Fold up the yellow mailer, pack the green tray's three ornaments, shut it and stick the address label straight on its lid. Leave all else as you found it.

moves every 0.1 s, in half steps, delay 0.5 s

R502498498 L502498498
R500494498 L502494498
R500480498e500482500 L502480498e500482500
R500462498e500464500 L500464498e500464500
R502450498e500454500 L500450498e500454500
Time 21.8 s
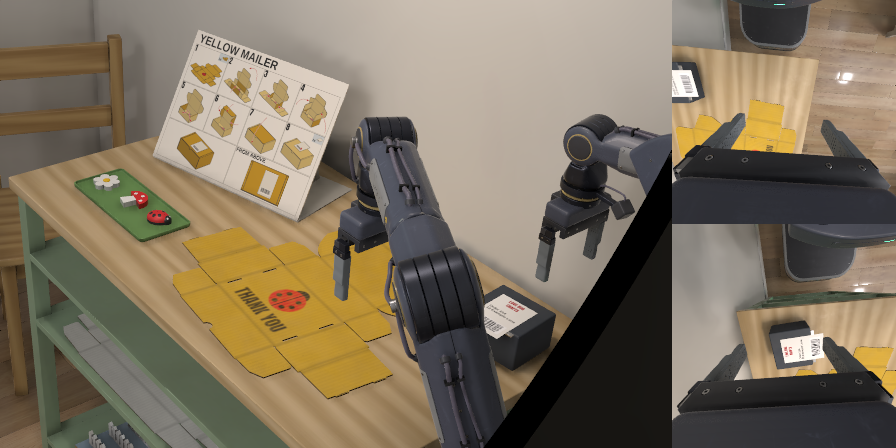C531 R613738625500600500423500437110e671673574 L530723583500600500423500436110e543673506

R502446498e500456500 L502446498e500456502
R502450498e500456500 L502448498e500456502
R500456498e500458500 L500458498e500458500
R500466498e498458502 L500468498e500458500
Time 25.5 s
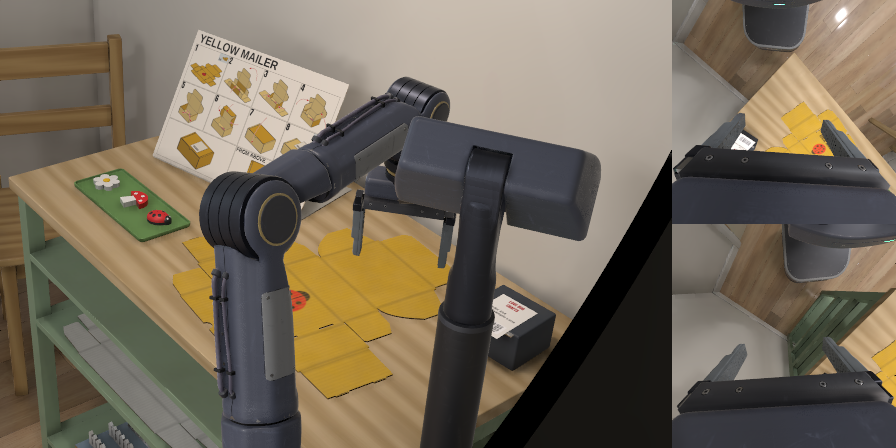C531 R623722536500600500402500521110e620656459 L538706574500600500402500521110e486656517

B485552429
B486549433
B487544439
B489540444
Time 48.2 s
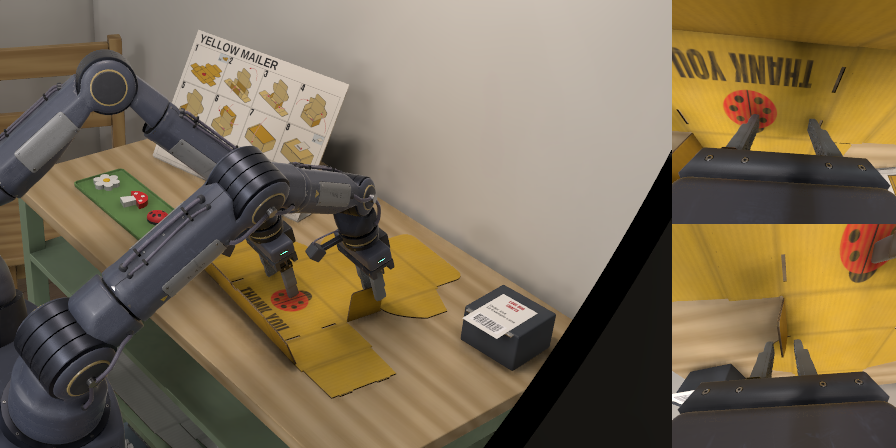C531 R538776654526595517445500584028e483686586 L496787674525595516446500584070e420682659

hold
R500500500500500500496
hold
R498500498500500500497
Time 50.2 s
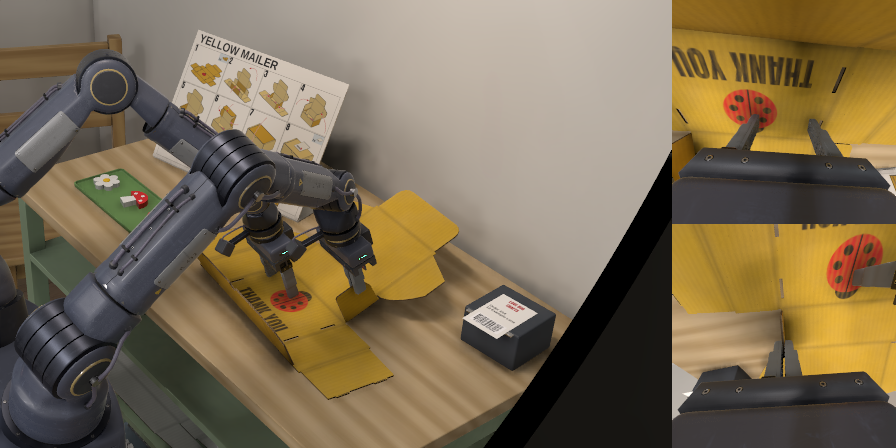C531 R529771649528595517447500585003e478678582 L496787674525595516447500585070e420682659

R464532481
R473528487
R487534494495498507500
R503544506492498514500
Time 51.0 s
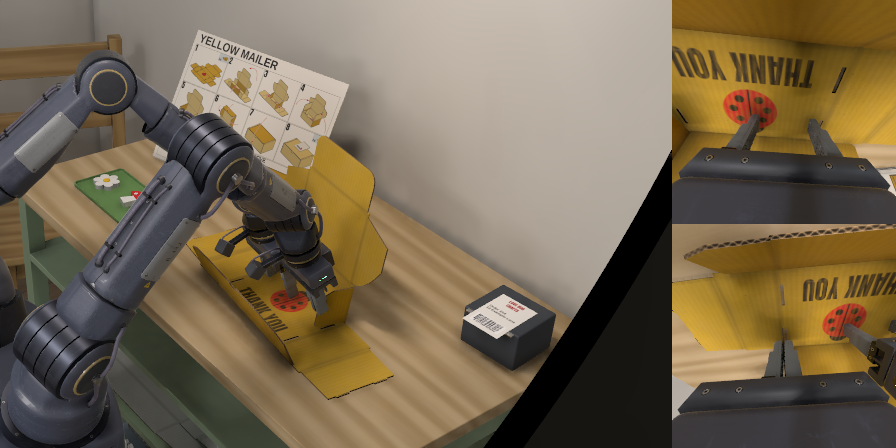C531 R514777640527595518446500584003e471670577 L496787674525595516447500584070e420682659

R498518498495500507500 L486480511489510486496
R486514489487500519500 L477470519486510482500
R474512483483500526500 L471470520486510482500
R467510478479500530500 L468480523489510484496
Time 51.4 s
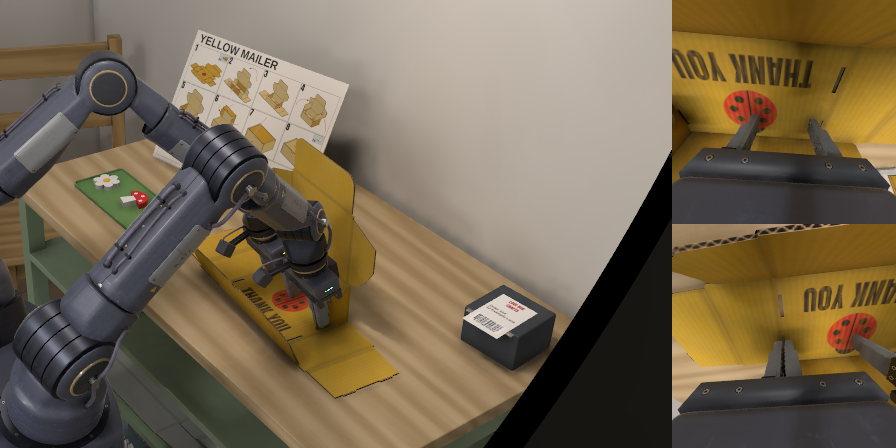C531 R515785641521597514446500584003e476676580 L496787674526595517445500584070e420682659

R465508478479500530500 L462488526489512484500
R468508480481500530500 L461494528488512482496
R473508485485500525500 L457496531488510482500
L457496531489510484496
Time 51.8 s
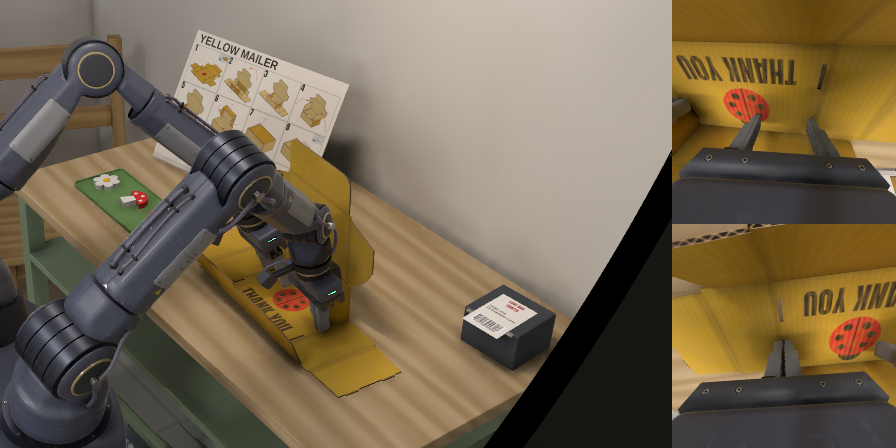C531 R515787641517598511446500584003e478678581 L493784676534594509451510586065e413679666

R491512494 L457496531489510484500
R493518493 L457498529489512484496
R491524494 L457498529489510484500
R493526495 L457498531489510484496
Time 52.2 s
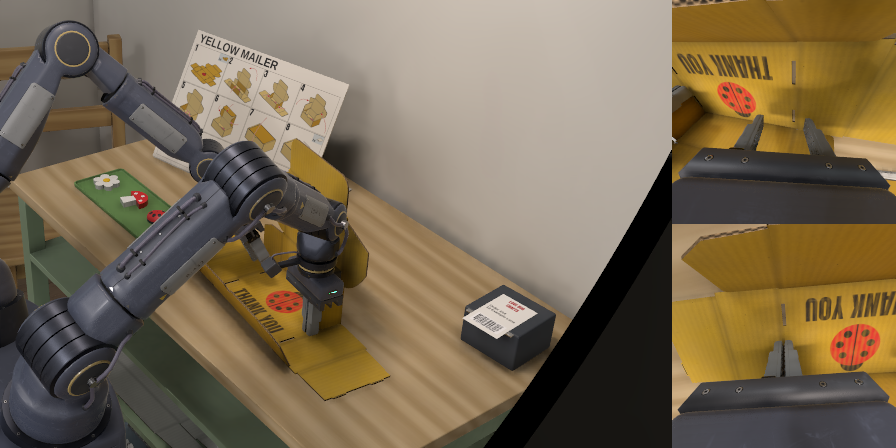C531 R509787637496600497446500584003e482682581 L485781683547588497461524589057e400678679

R493528495 L468498525491508487500
R493530493 L484500513495504493496
R493530493497500505500
L502500498500500500496
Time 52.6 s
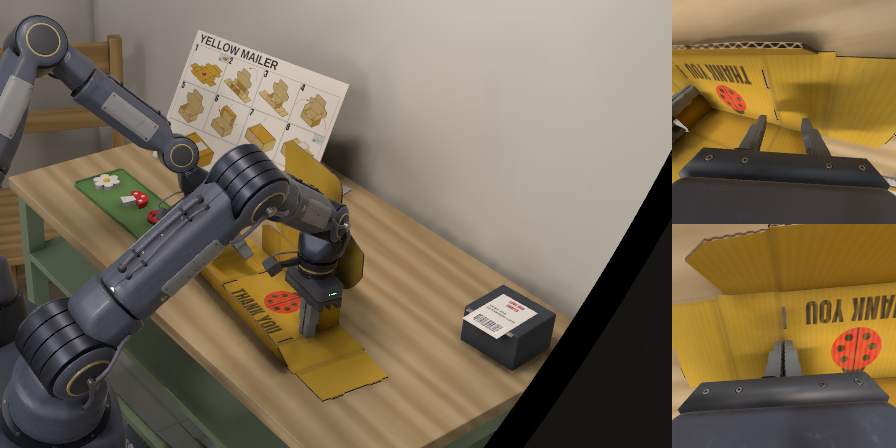C531 R508788636493600496446500584003e483684582 L476781689557581486472536589049e383684694

hold
L500498500500500500496
hold
L500500498500500500496
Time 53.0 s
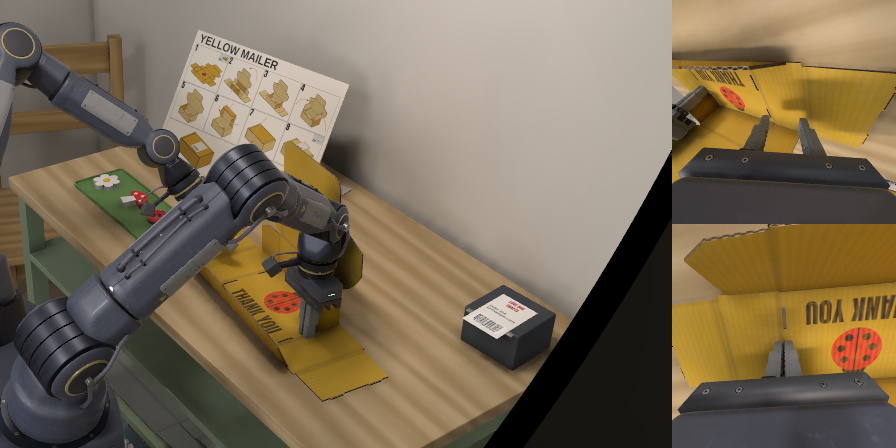C531 R508788636493600496446500584003e483684582 L470780693562576479479542588041e370692703

hold
L500500498500500500496
hold
L500498498500500500496
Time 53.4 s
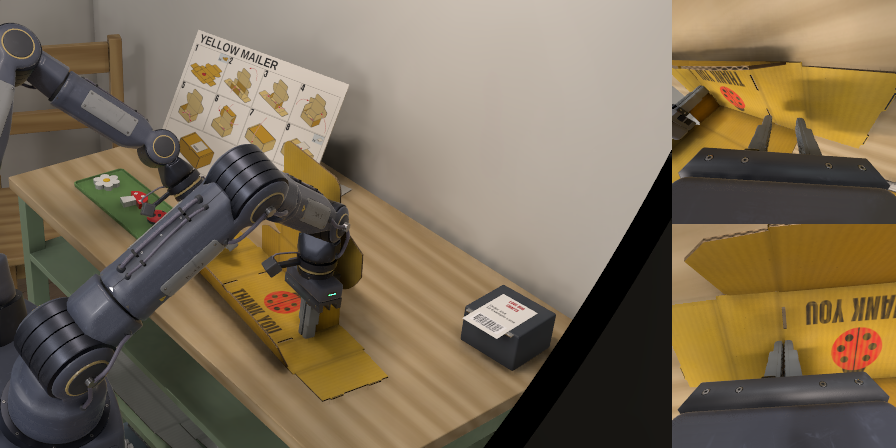C531 R508788636493600496446500584003e483684582 L470780693562576479479542588033e369692703

hold
L502498500500500500496
hold
L500500498500500500496
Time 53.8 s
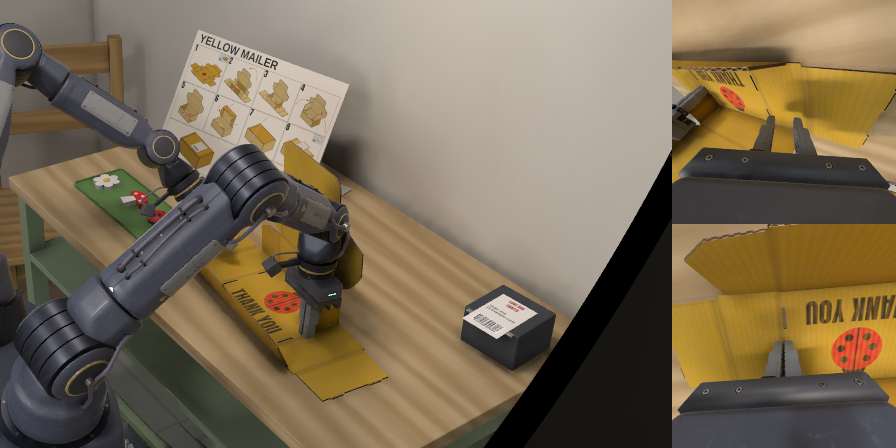C531 R508788636493600496446500584003e483684582 L470780693562575479479542588025e369692703

L500500498
L500498500502500500497
hold
L500500498500500500497
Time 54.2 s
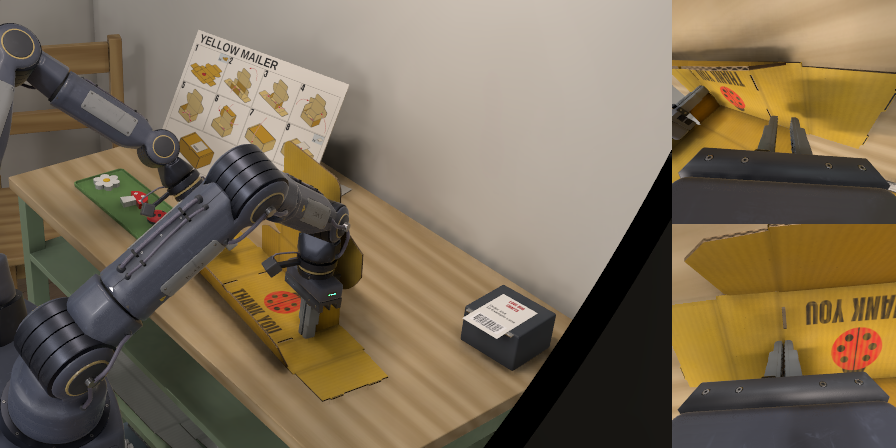C531 R508788636493600496446500584003e483684582 L470780693562575479479542588017e369692703

hold
L500500498500500500497
L513498514500500498500
R493528495494500509500 L540500547500502492500
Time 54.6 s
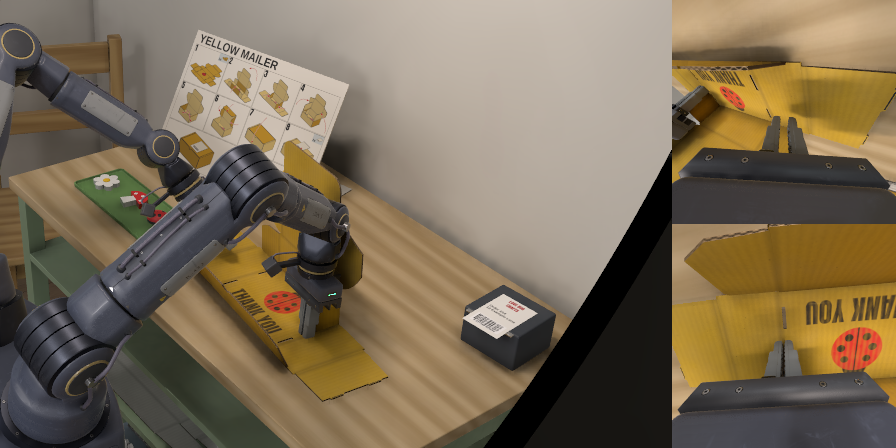C531 R508788636493600496446500584003e483684582 L470780693562575479479542588010e369692703

R493528495492500514500 L562504576499504486500
R493528495491500516500 L568506587499506484500
R493528495491500514500 L569508560499504486500
L571514511500502490500
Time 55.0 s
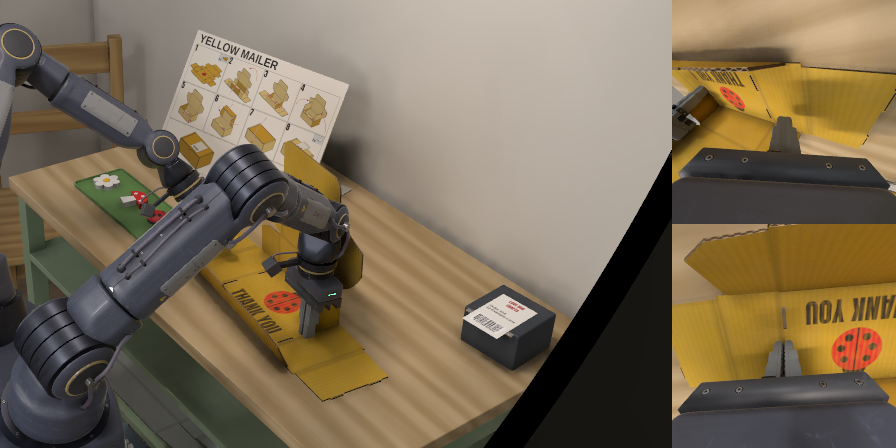C531 R508788636493600496446500584003e483684582 L471780693562575479479542588000e369692703

L548514466502500498500
L491508445506496509500
L451500438508490521500
L457500423509484527500
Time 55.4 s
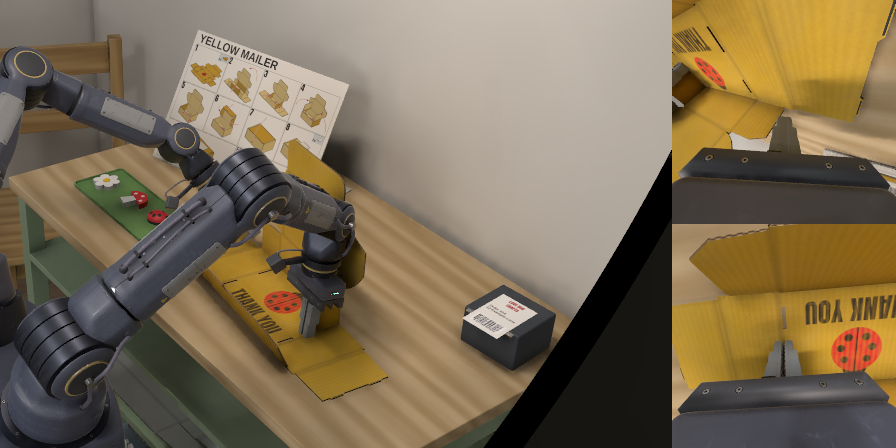C531 R508788636488599492446500584003e484686583 L483781709568569476486544588000e372706709

L473500416510482529500
L481498414512482530500
L490498427514482530500
L514498438516480528500
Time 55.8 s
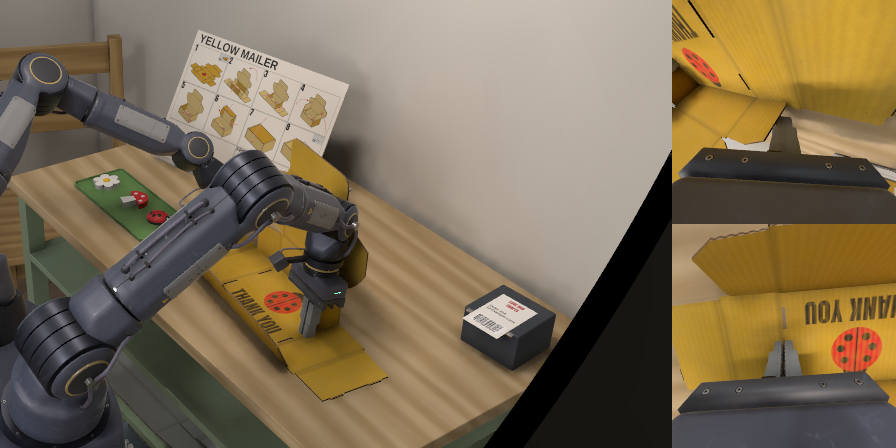C531 R508788636486599491446500584003e485687584 L487784703568571479484542589000e379708709

L536498456515480524500
L548498474516482517500
R493530495498498502500 L551498488515486513500e562506431
L545498499512492510500
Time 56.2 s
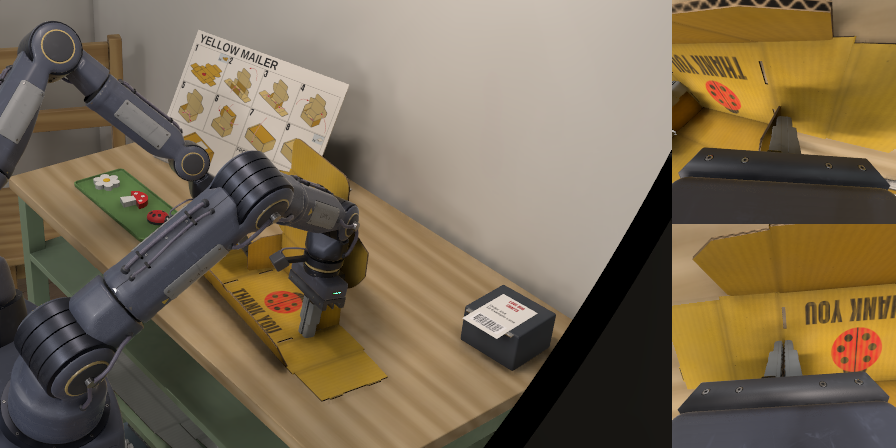C531 R508788636486599491446500584003e485687584 L482784687553584492465530589000e390685692

L532498506509496506500
L515498503
L504500501502500500500
L500500500
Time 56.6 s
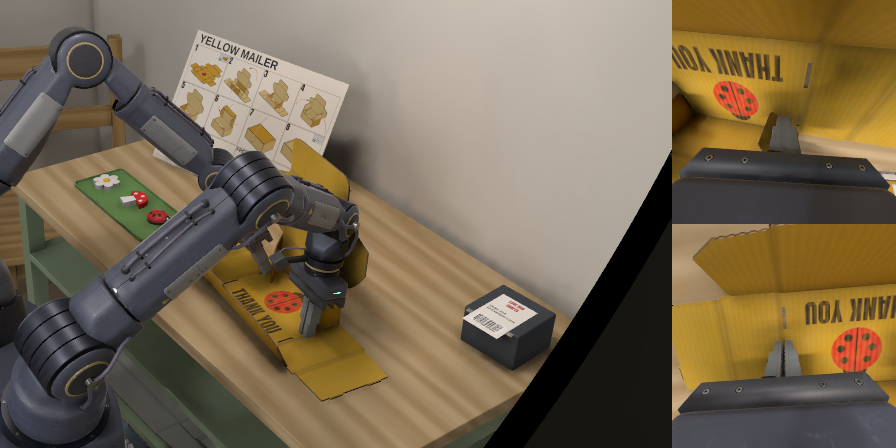C531 R508788636486599491446500584003e485687584 L489784679540591508450514586000e408676668

hold
hold
hold
L498502498
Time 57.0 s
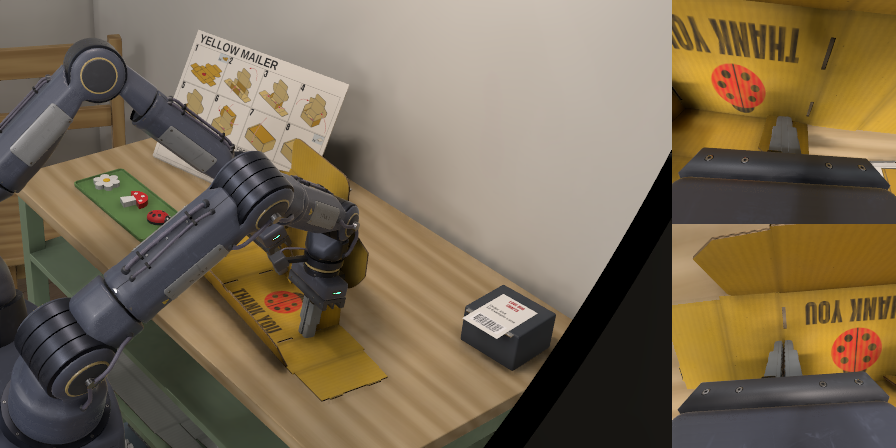C531 R508788636486599491446500584003e485687584 L495784680535592514447507585000e415679662

hold
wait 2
R493530495498498502490 L471500497500512500500
L441500499500524498500
L422498517502528500500
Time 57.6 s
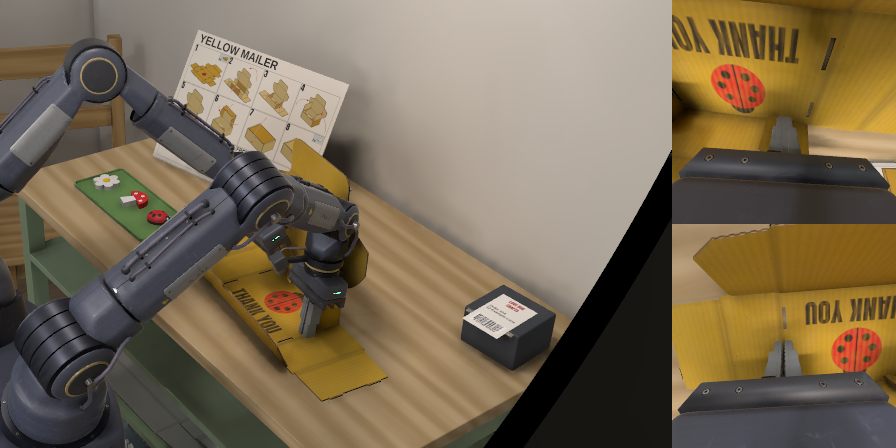C531 R508788636486599491446500584003e485687584 L495784680536592514447507585000e415679662

L416498531502528502500
L416498539505526503500
L414498541507526503500
R493530495498500502500 L413498537509526502500
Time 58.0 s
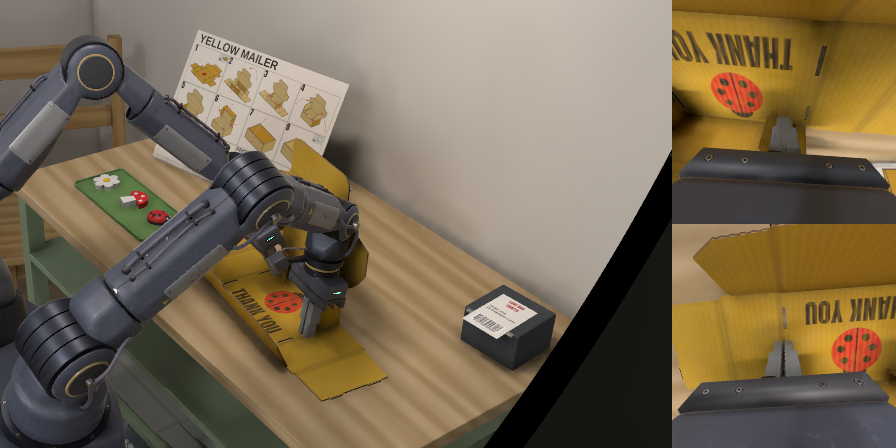C531 R508788636486599491446500584003e485687584 L491784679537592512452507588000e414678663

L414498531511526502500
L414498509511528504500
L412500487511528504500
L422500464509528504500
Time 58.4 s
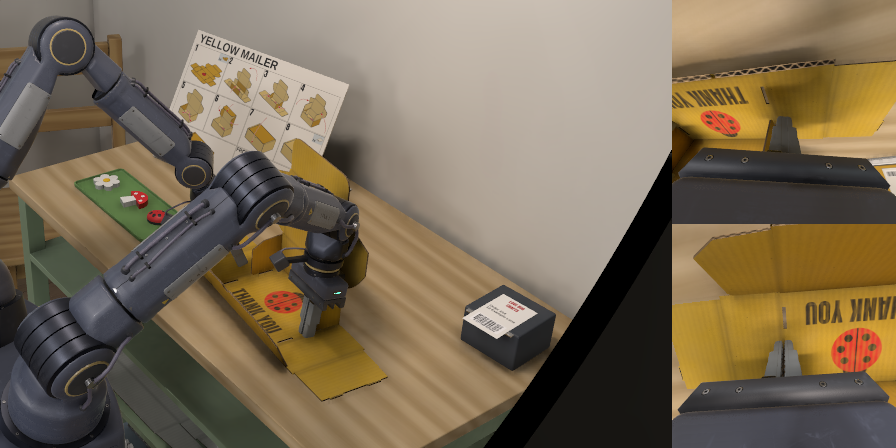C531 R508788636486599491446500584003e485688584 L474784686538592508470504595000e400673673

L439500449509528504500
L480502437511528506500
L521504439512528508500
L550504474506532509500
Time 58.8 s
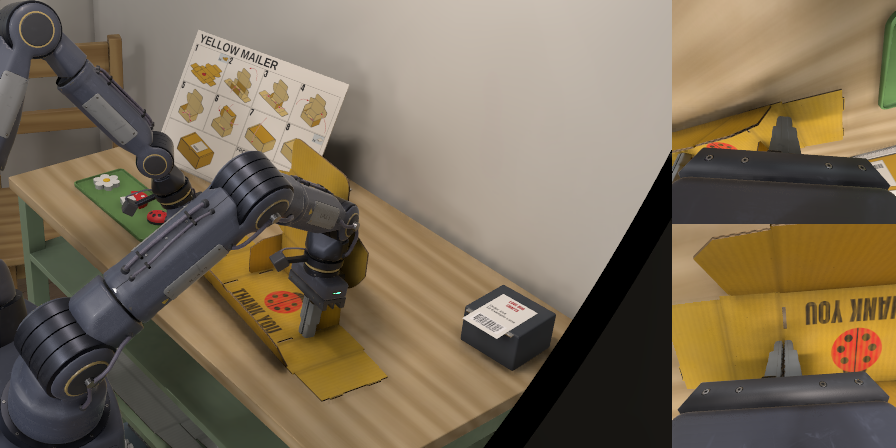C531 R508788636486599491446500584003e485688584 L455783690538592507490497599000e385670678

L562504514502532510500
L564504526498534511500
L566502514496534513500
L571500509495532515500
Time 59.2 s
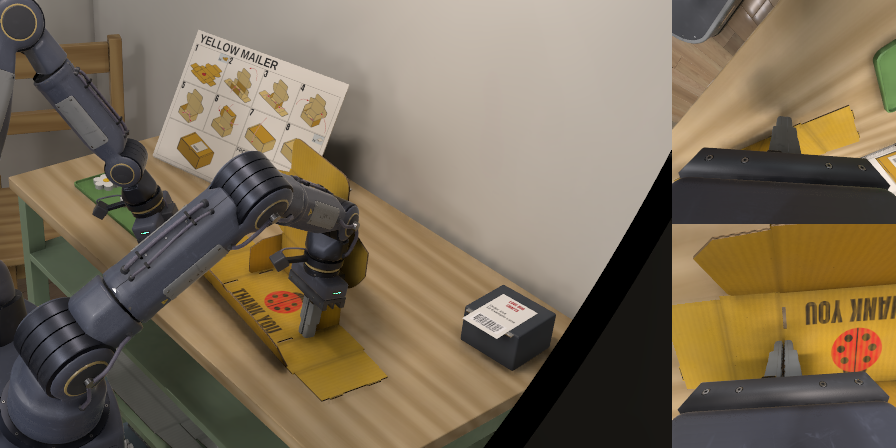C531 R508788636486599491446500584003e485688584 L445783681536593506509490599000e380665673

L576500502493532518500
L559500480493532516500
L542498455493532516500
L520498445498532513500
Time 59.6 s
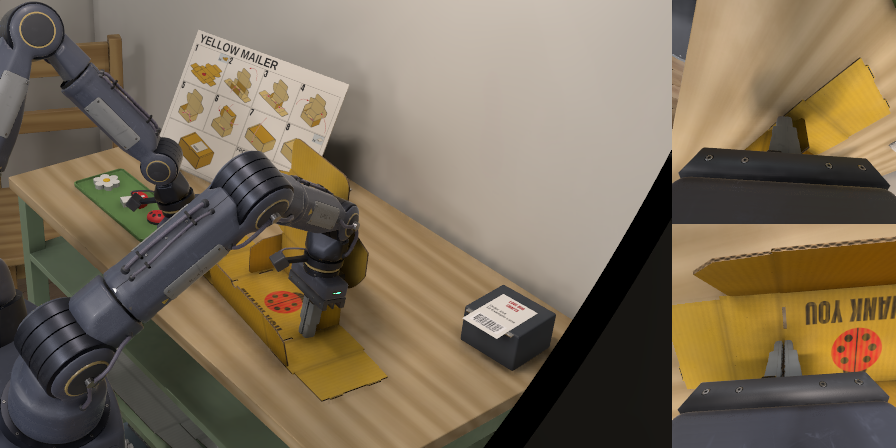C531 R508788636486599491446500584003e485687584 L459784680529596499536490593000e386671680

L505498444504532509500
L492500449509534504500
L488500461509532502500
L500500500506524501500
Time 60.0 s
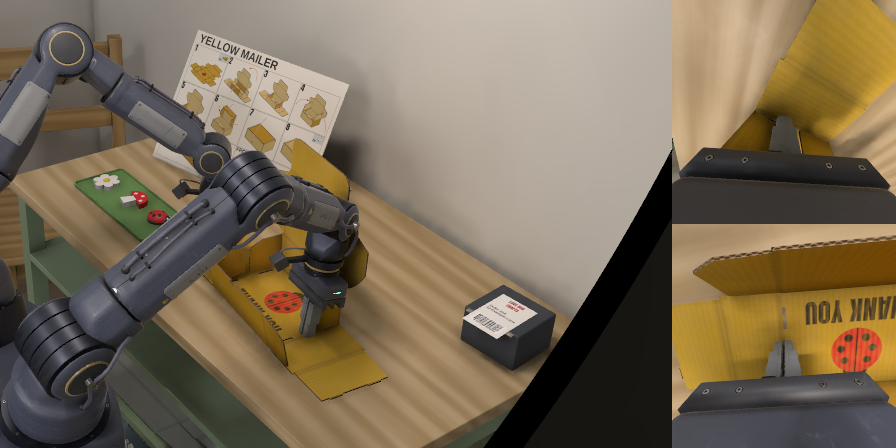C531 R508788636486599491446500584003e485687584 L472785678515598489558500582000e397683687

L512500539502518500500
L494498573502512500500
L467494592504510501540
L457488602507506503540
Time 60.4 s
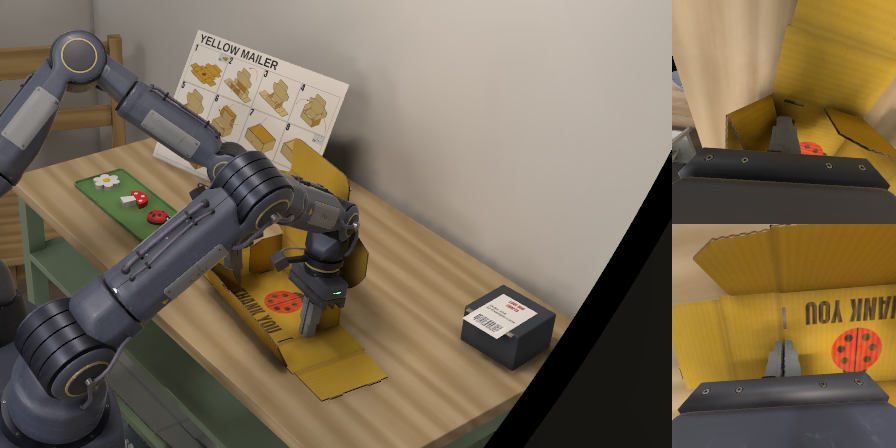C531 R508788636486599491446500584003e485687584 L473784667506599490576502565000e403685683

L461486603507504503540e461504528
L461488605507502503540e463508528
L458496600507502505540e468508525
L456500600507502505536
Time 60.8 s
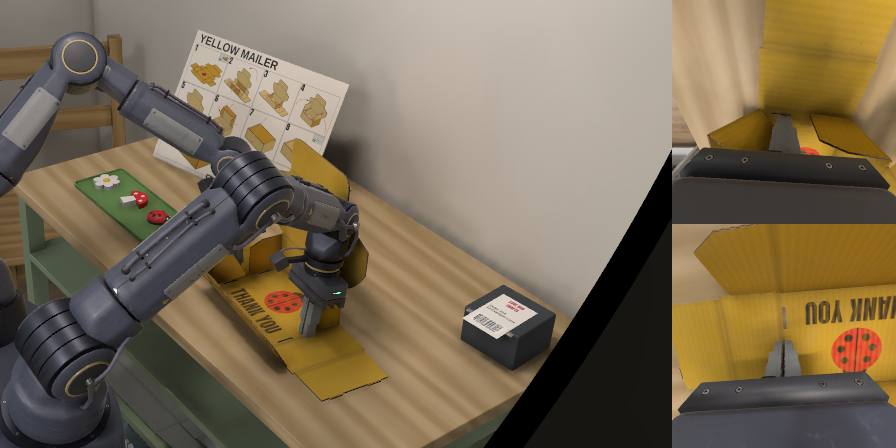C531 R508788636486599491446500584003e485687584 L472784677505600492583501555000e403687686

L457504592507502503500
L461510573
L469516551502500502500
L485512527
